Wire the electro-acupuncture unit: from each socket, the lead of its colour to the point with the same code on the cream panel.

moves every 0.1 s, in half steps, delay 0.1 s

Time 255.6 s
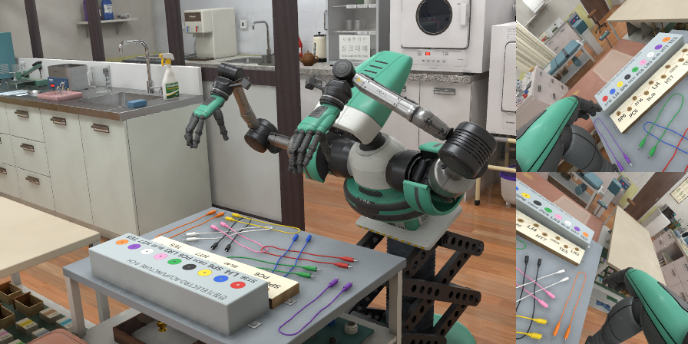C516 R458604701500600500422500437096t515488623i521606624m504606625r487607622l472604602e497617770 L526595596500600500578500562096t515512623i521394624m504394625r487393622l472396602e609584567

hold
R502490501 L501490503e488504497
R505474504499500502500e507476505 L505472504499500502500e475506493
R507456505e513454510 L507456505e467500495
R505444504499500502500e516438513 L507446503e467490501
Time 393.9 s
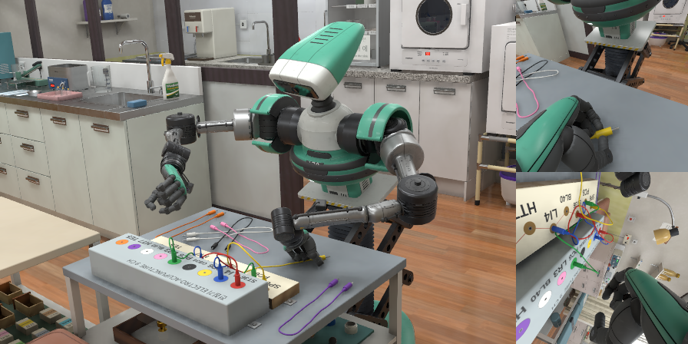C516 R431623601440542432575500434011t517528606i517565608m506543574r490540566l479539560e433600732 L531668614552585508516500401001t518465606i518441608m507457574r490460566l479461560e589621593

Lt501491495i502509495m500500497r500500497l501500497
Lt501488493i502513493
Lt501488494i502512494m500500497r500500497
Lm500500497r500500497l501500497
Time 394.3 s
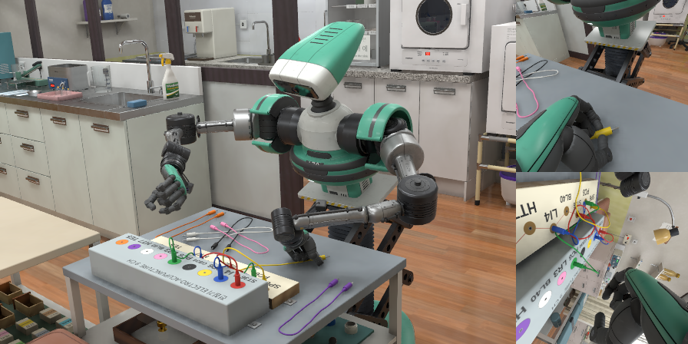C516 R431623601440542432575500434011t517528606i517565608m506543574r490540566l479539560e433600732 L531668614552585508516500401000t518464605i519443606m507456572r490460564l479461557e589621593

Lm500500497r500500497
L500500500i502512494m500500497r500500497
L500490500m500500497r500500497l500500498
L502476501
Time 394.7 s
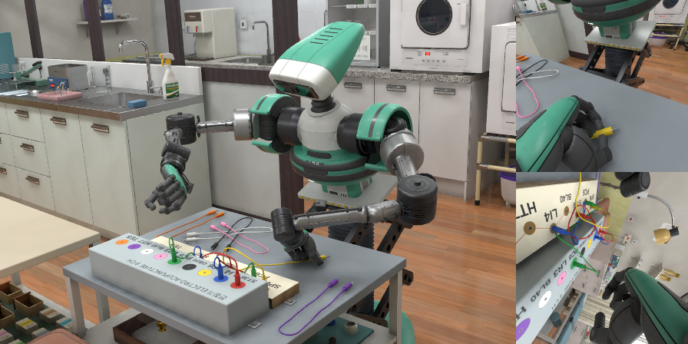C516 R431623601440542432575500434011t517528606i517565608m506543574r490540566l479539560e433600732 L531668614552585508516500401000t518464606i521443607m507456568r490460560l479461555e589621593

L502466501t501490494i498510494m500500497r500499497l500500498
L500462500t502494496i497506496m500500497l500499498e498474495
L500468500t502496497i498505498e499470493
L500476500i501504498m500499498r499499498e498476495
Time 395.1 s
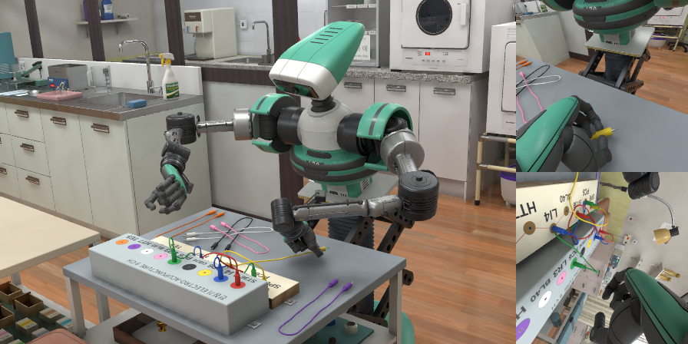C516 R431623601440542432575500434011t517528606i517565608m506543574r490540566l479539560e433600732 L531661614552585508516500401000t518464606i519443607m507456564r491459557l479460552e589618592

L502490501501500498500l500499499
Lm500499499r499499499
L500500500
hold
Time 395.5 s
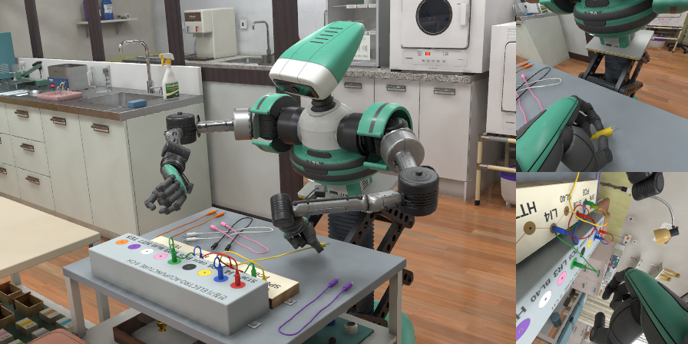C516 R431623601440542432575500434011t517528606i517565608m506543574r490540566l479539560e433599732 L532659614553585508516500401001t518465605i519443607m507455563r490458556l478459551e589615592

L500496500499500502500
L497484497499496508500
L491468492497492516500
L481448483494486530500
L472430475491480542500
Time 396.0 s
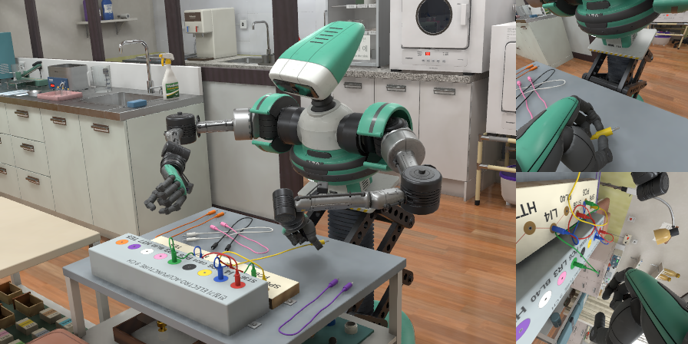C516 R431623601440542432575500434011t517528606i517565608m506543574r490540566l479539560e433599732 L530656613547588509519500402001t518465605i519443607m507455563r490458556l478459551e591614592

L460424467488476547500
L451430463486476546500
L444438458485476546500t501494497i501505497r500499500l500499500e524476500
L437446453482476547500t500492497i501507497e520480500
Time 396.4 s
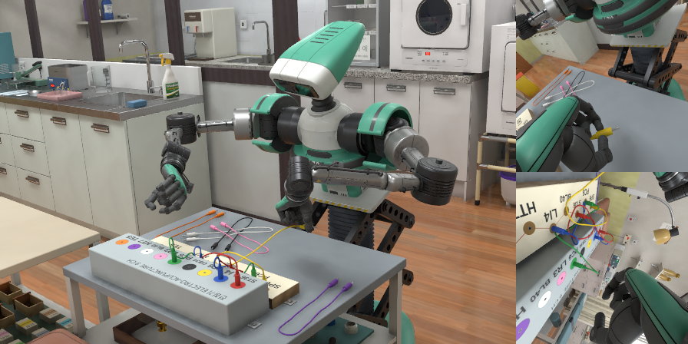C516 R431623601440542432575500434011t517528606i517565608m506543574r490540566l479539560e433599732 L521641606515599506534500406001t518465605i519443607m507455563r490458556l478459551e599609591

L430454450479476548500t500491496i501508496e513488501
L426462450478474545500t501490495i502509495
L423472447475474543500t502488494i502510494
L421480446473474543500t502487493i502511493
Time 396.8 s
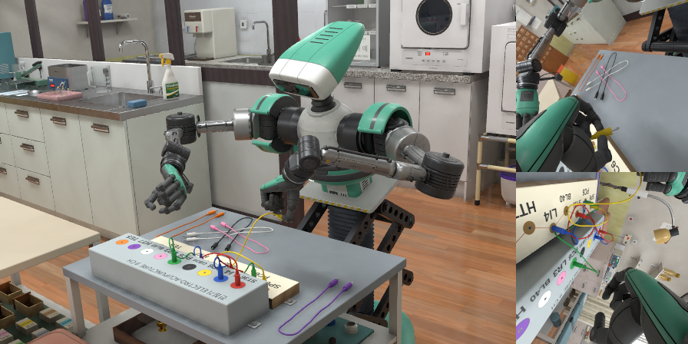C516 R431623601440542432575500434011t517528606i517565608m506543574r490540566l479539560e433599732 L505631595481598491551502414000t518464606i519443607m507455563r490457556l478458551e601606591

L419488445471474542500
L418494447469474541500t502487493i503512493e494508499
L420500448467474540500e494508499
L424508450466472538500
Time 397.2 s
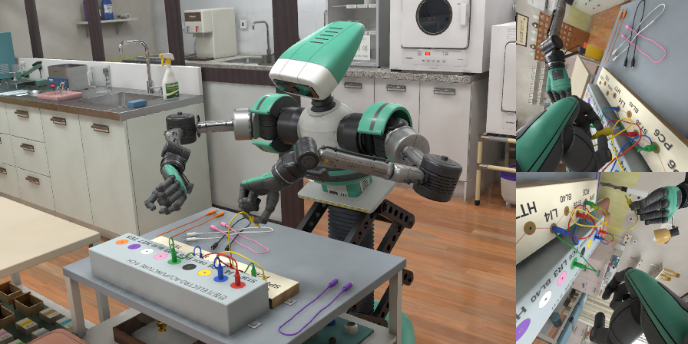C516 R431623601440542432575500434011t517528606i517565608m506543574r490540566l479539560e433600732 L486627583457584467566503425000t518464606i519443607m507455563r490457556l478458551e600607591

L429516454463472536500
L431520457462474533500
L439526460463476530500
L445534465469478526500
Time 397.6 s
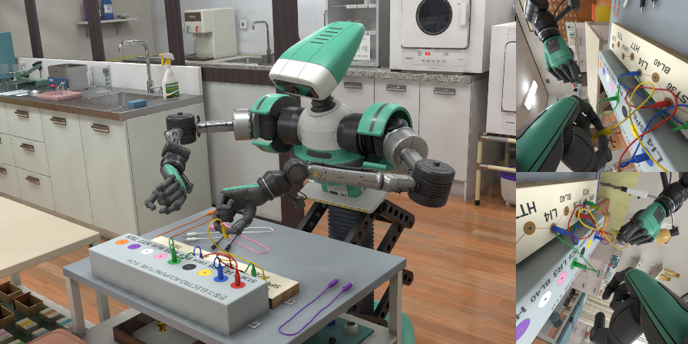C516 R431623601440542432575500434011t517528606i517565608m506543574r490540566l479539560e433600732 L470628571448559438579505438000t518464606i519443607m507455563r490457556l478458551e596611591

L457540473477486518500
L469540480487492510500
L483528488494496504500
L493516497t501488494i502511494
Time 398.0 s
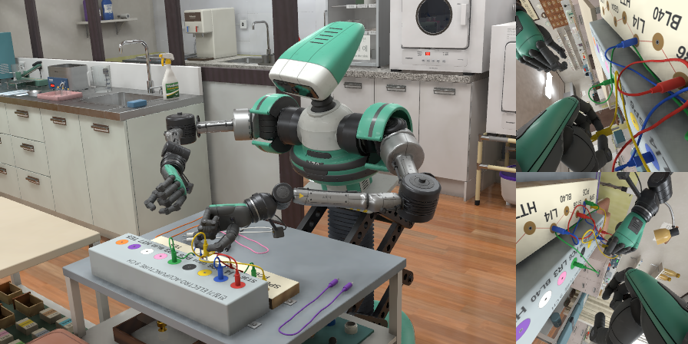C516 R431623601440542432575500434011t517528606i517565608m506543574r490540566l479539560e433600732 L461634564449541424584506447000t518464606i519443607m507455563r490457556l478458551e589620593

L500508500t500493497i501507497r500499499
Lt500494498i501506498
hold
hold
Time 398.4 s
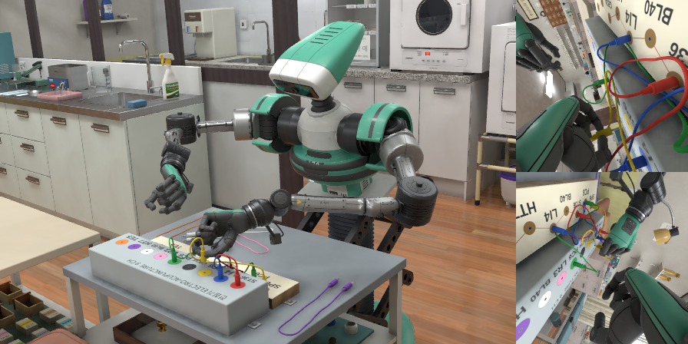C516 R431623601440542432575500434011t517528606i517565608m506543574r490540566l479539560e433600732 L460637563449539424585506447000t517464606i518443608m507455563r490457556l478458551e588622594

L499506502
L498510504
L498514504
L498516504503500499500
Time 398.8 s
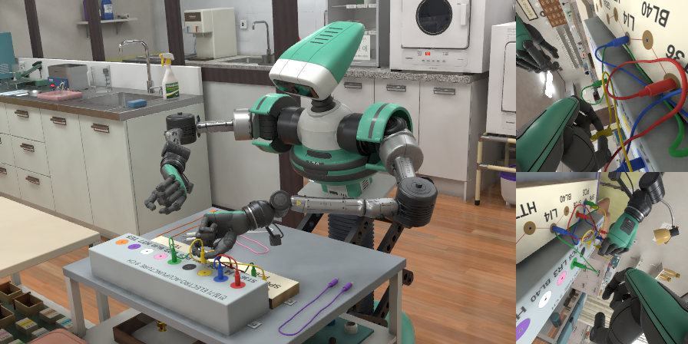C516 R431623601440542432575500434011t517528606i517565608m506543574r490540566l479539560e433600732 L460638563449539424585506447000t517465606i518443608m507455563r490456555l478458551e588623594

L499516502
L501514503
L502510501
L500506500
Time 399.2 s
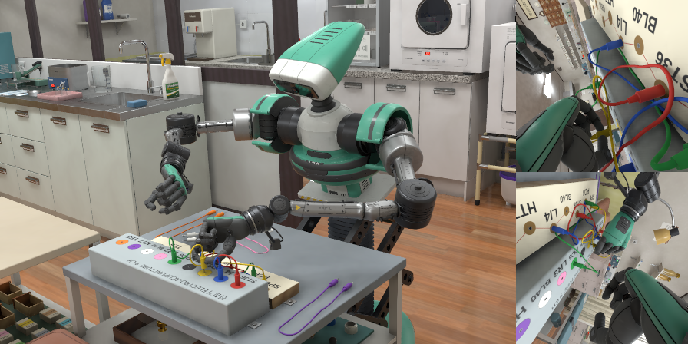C516 R431623601440542432575500434011t517528606i517565608m506543574r490540566l479539560e433600732 L459641564449541424585507447000t517465606i518443608m507455563r490456555l478458551e588624594

L500506500
Lt501493496i501507496
Lt502491495i502509495
Lt502490495i502510495
